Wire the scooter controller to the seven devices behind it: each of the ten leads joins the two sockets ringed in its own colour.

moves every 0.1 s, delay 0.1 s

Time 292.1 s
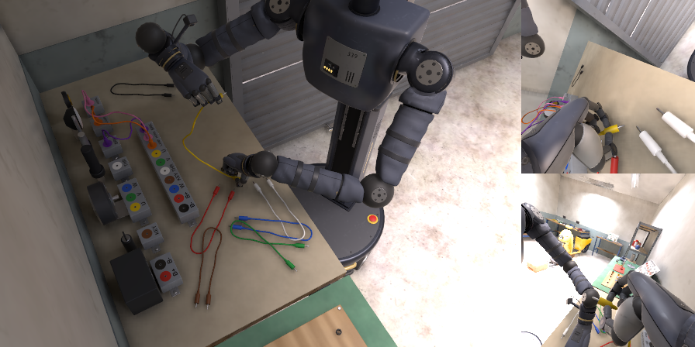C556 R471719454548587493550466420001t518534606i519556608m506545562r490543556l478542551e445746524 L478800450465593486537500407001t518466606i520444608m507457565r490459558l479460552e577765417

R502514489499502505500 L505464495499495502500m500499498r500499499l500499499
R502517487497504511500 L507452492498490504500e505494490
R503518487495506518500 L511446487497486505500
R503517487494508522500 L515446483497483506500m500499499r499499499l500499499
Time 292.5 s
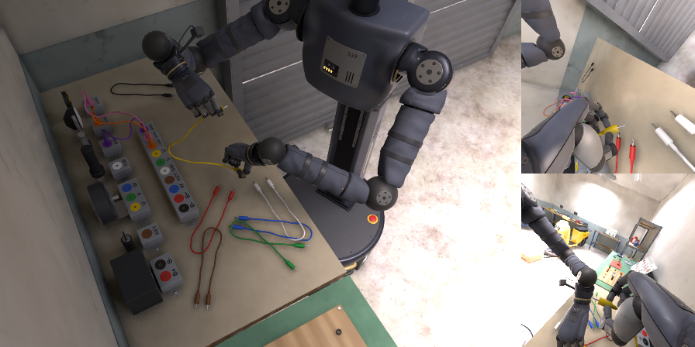C556 R471727448533594487551471419001t517534606i519556608m506545562r490543556l478542551e446747525 L481780446462590478550500413001t518466606i520444608m507456563r490459557l478459552e580762412

R503516488494508524500t500508496i502492495 L520451475496481507500
R503516488494507524500 L525458468494480507500
R503515488494506524500t501509496i502491495 L529468462494479506500
R503515489494505525500 L532476459494479505500
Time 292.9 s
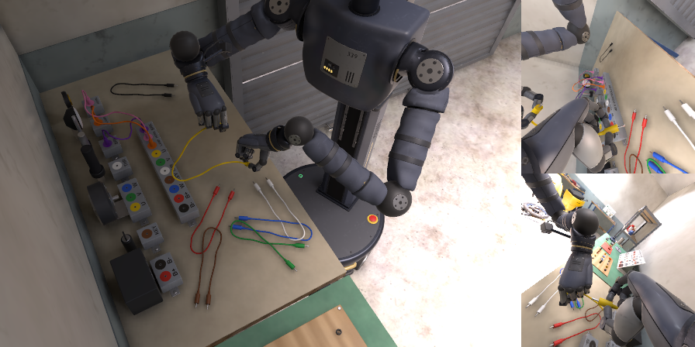C556 R471734442495597476550482415001t517534606i519556608m506545562r490543556l478542551e446747526 L492761432463583460574500432001t518466606i520444608m507455563r490458556l478458551e589759405

R503515489493505525500t501507497i501493496 L534481457493479505500e531498492
R502515489493504525500t501508496i501492495 L534483456492480505500e532498493
R502516489494503524500i501493496 L535485455492481503500e532495492
R503516488495503522500 L534485456493482502500
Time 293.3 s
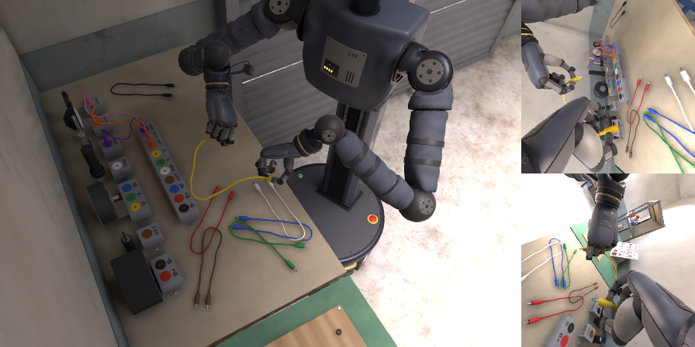C556 R470741437458585469550493414001t517534606i520556608m506545562r490543556l478542551e447749526 L508753411472576441591500458001t518466606i520444608m507455563r490458556l478458551e603757401

R502514489496502518500 L530486460494485502500
R502512491496501515500 L526488465495488501500
R501509493497501511500 L520491475496492501500
R500506496498501506500 L513494484497495500500
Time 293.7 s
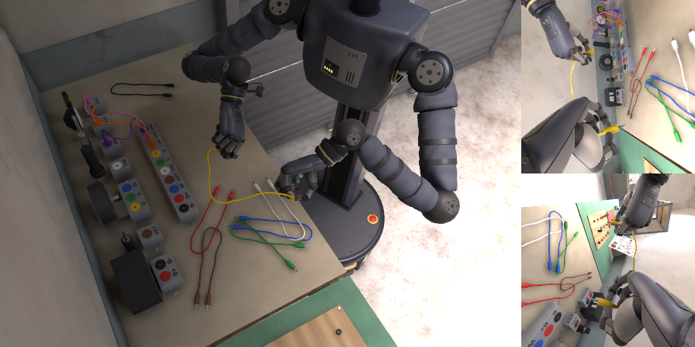C556 R471745433440572466549499413001t517534606i520556608m506545562r490543556l478542551e448751524 L519748397482571432597500475001t518466606i520444608m507455563r490458556l478458551e612754399

R500504498499500503500 L506497492
hold
R500500500
hold
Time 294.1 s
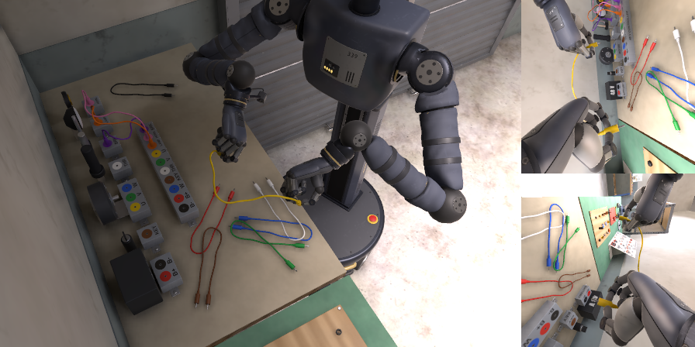C556 R471747432437569465549500413001t517534606i520556608m506545562r490543556l478542551e449752524 L522746393484569430597500478001t518466606i520444608m507455563r490458556l478458551e616752399

hold
B500500499
B500500492
B500500478
R499500501 L499500501 B500500462
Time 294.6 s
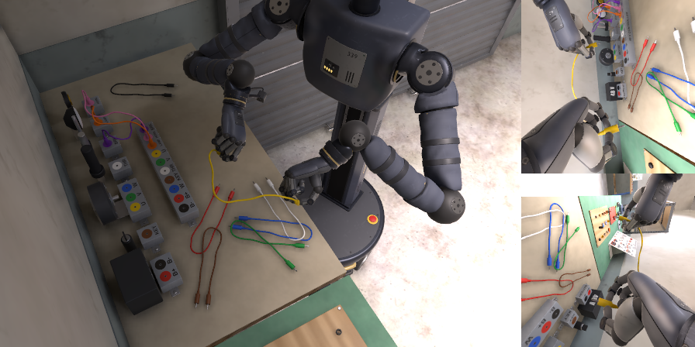C556 R470746433436569466547500412001t517534606i520556608m506545562r490543556l478542551e449752525 L520746394483569430597500476001t518466606i520444608m507455563r490458556l478458551e615752398

R498500502 L498500502 B500500448
L498500502 B500500439
B500500434
R500500501 B500500432
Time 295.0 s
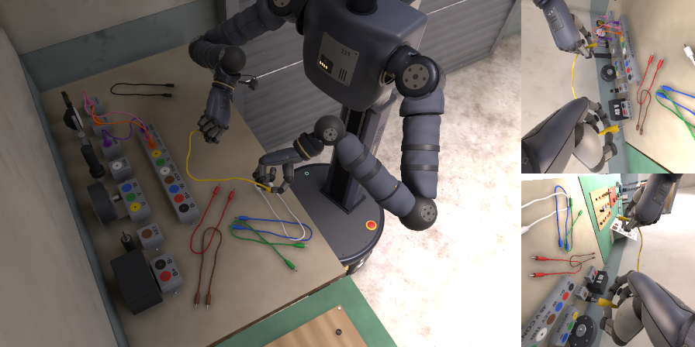C556 R455746455431569479529500404001t517534606i520556608m506545562r490543556l478542551e454752550 L497747407470569435591500458001t518466606i520444608m507455563r490458556l478458551e591753392

L500500500 B500500433
Rt502508496 Lt502492496i500508495r500499500 B500500439
B500500449
B500500461
